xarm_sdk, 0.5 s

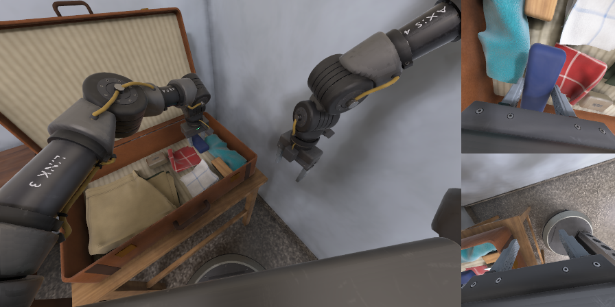R 394 -247 186, 0 1 -100, -90 -43 0, 81. L 676 67 91, 15 8 -98, -49 87 0, 54. Base. Head -9 49. Camera 128 -12 602, 65 -10 -75, -15 -99 0
right.set_servo_cartesian([394.1, -246.8, 186.3, 179.9, 0.5, -64.8])
right.set_gripper_position(625)
left.set_servo_cartesian([675.7, 67.2, 91.4, -179.9, 10.0, -150.9])
left.set_gripper_position(417)
base.move(0.0, 0.0, 0.0)
head.move(-8.6, 48.8)

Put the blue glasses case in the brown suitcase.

right.set_servo_cartesian([393.8, -246.7, 186.4, 180.0, 0.5, -64.8])
left.set_servo_cartesian([675.5, 67.2, 83.5, -179.8, 10.1, -150.9])
left.set_gripper_position(340)
